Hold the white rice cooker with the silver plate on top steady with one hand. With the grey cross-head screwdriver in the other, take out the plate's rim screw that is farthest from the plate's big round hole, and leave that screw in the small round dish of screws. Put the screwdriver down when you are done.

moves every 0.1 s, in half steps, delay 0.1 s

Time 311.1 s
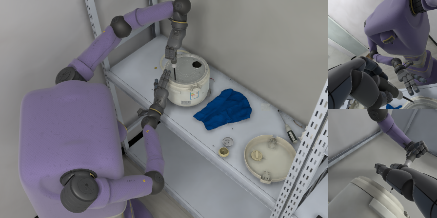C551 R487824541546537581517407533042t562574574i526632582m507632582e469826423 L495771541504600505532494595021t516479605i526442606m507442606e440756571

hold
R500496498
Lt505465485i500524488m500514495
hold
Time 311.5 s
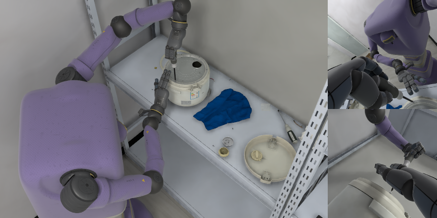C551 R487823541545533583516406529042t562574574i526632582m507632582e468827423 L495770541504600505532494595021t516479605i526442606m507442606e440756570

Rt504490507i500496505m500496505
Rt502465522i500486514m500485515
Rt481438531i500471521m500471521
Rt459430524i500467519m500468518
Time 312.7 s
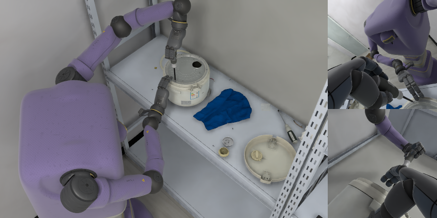C551 R487824541546533583516406529074t517496605i526585607m507585607e468827423 L495770541504600505532494595021t517479605i526442606m507442606e440756571

R503496505t500508500i500498500m500501500
R504496507t500502500m500499500
R504496507t500506501i500493500m500495500
R501496506t500509501i500490500m500494500
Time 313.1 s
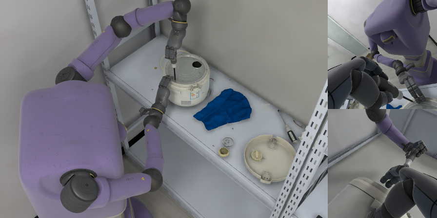C551 R489823544545533583516406529064t517502606i526582607m507582607e468826426 L495770541504600505532494595021t517479605i526442606m507442606e440756570

R500498502t500500499i500499500m500501500
Rt500495499m500501500
Rt500493499
Rt500496500
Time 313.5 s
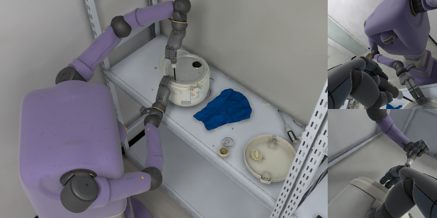C551 R489824544545533583516406529062t517502606i526580607m507580607e467826426 L495770541504600505532494595021t517479605i526442606m507442606e440756570

hold
Rt500505500i500496500m500496500
Rt500510500
R500494498i500496500m500496500
Rt500504500i500495500m500495500
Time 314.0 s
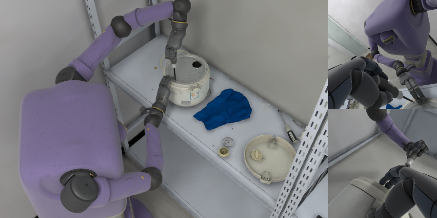C551 R489824544545534583516406529056t517505606i526577607m507577607e467825426 L495770541504600505532494595021t517479605i526442606m507442606e440756570

Rt500498500i500500499
Rt500501500i500499500m500500499
Rt500507500i500498500m500500499
Rt500513500i500495500m500497500
R497496497t500514500i500493500m500496500
Ri500493500
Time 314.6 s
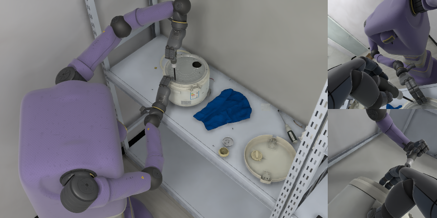C551 R489823544545534583516406529054t517505606i526575606m507575606e467825427 L495770541504600505532494595021t517479605i526442606m507442606e440756570

Rt500514499i500491499m500495500
hold
Ri500492499
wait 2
R500498498
R500500498
hold
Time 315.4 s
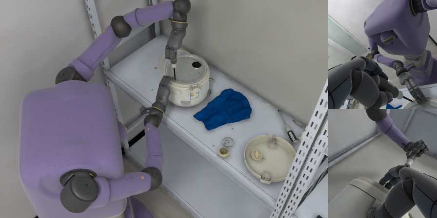C551 R489823544545533583516406529054t517506606i526575607m507575607e467825426 L495770541504600505532494595021t517479605i526442606m507442606e440756570

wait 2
L497498497
L497500495
L497502495
L497504497
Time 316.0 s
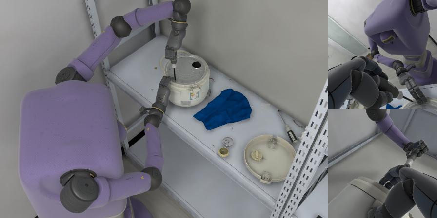C551 R489823544546533583516406529054t517506606i526575607m507575607e467826426 L495771541504600505532494595021t517479605i526442606m507442606e440756571

L498504499
L498504499
L497504497
L497504497500498500500
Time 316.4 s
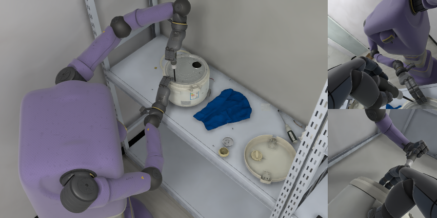C551 R489824544546533583516406529054t517506606i526575607m507575607e467826426 L495772541504600505532494595021t517479605i526442606m507442606e440757571

L500504498500486500500
L501504498500472500500
L503504497502450500500
L506504499502428500500e461500532
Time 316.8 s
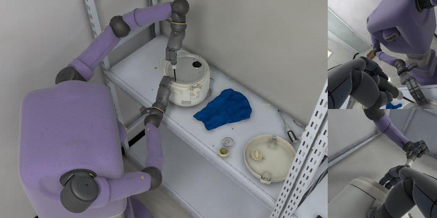C551 R489824544546533583516406529053t517506606i526575607m507575607e467825427 L495772541504600505522494597021t517479605i526442606m507442606e438758573

L506504499500416500500
L506504500500410502500
L507504502500408502500e451496529
Rt500510499i500492499m500494499 L507504502500408500500
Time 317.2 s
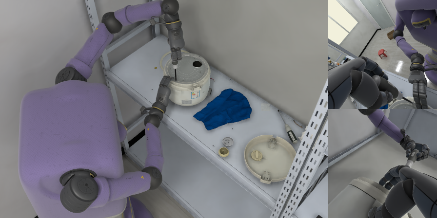C551 R489823544546533583516406529048t517510606i526574607m507574607e467825427 L497772541499600507458494591021t517479605i526442606m507442606e426757581

Ri500492499 L505504505500410500500
Rm500495500 L506506507500410500500e467484510
Rt500503500 L504504507500408502500e476476502
Rt500502500 L500506508500408502500e485478498
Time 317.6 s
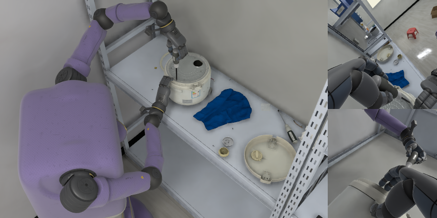C551 R489823544545533583516406529041t517515605i526571606m507572606e467825427 L498772542497600505415495553021t517479605i526442606m507442606e420754583

Rt500499500i500496500 L498506509502408501500e494474491
Rt500498500i500497500m500498500 L496506509502408501500
Rt500497500 L496506507500408502500
L494506508500408502500
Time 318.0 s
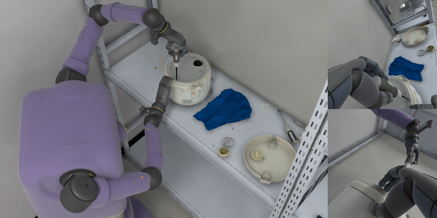C551 R489823544546533583516406529040t517516605i526571607m507571607e467825427 L499772545495600501402495481021t517480605i526443606m507443606e419747581

Rt500494501i500501500m500500499 L494506508501408504500e528464464
Ri500501500m500500499 L491506504501410504500e531464459
Ri500499500m500499500 L488506503500408502500e537470458
Ri500499500 L488506503500408502500e535466452
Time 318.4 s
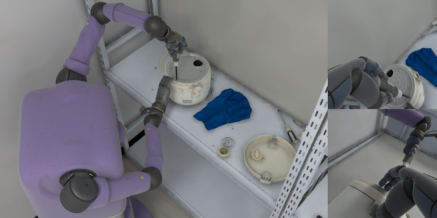C551 R489823544546533583516406529047t517510606i526573606m507573606e467825427 L498772546496600496434494425021t517480605i526443606m507443606e424740573

L488506501501412504500e529456443
L487506499501418504500e525458442
R500500498 L491504498500436502500e522476457
Rm500497500 L494504500500460502500e518492475
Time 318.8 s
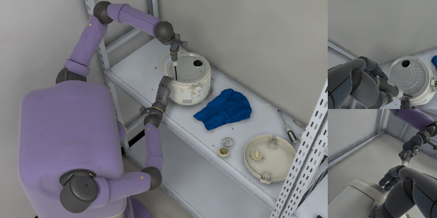C551 R489823544546533583516406529048t517509606i526572606m507572606e467825427 L496772547498600494484494402021t517480605i526443606m507443606e428733565

L496502499499480502500
Ri500498500m500496500 L495498497
Rm500496500 L497492497498506500500
Rm500496500 L499484496500520500500
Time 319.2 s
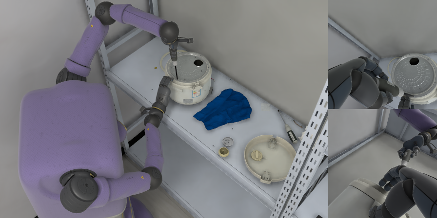C551 R489824544546533583516406529047t517509606i526572607m507572607e467825427 L496772547498600494502494400021t517480606i526443606m507443606e430731561

L502484493500546500500
L504488493498574500500
L507492494498590500500e465518544
L507494494498598500500e467530549
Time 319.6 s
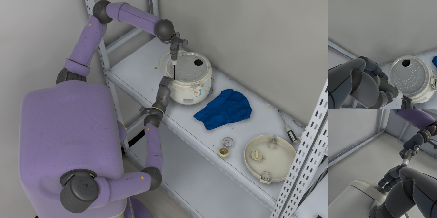C551 R489824544546533583516406529045t517509606i526570607m507570607e467825427 L496770546496600494470493405022t517480605i526443606m507443606e426732566

Rm500499500 L506496490498600500500
Rm500499500 L505498488500600500500
Rm500501500 L503498487500600500500
L501496487500600500500t503464484m500513495
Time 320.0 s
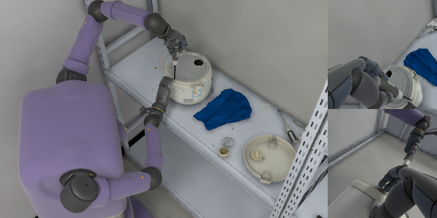C551 R489824544545533583516406529045t517509606i526570606m507570606e467825427 L498769545494600498414494449022t517480605i526443606m507443606e419740576

L499496488498598500500e493534522
L499496486498598500500
Rm500501500 L497496486500596500500
L495498487500596500500
